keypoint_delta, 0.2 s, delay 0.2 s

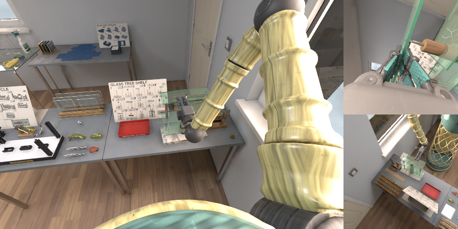R 52 545 659, -21 -2 98, 0 100 2, 6. Base. Head -23 45. Camera 892, 0 71 71, 100 0 0

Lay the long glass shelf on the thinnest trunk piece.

R500512500501505500501493500 B500500500 E501500
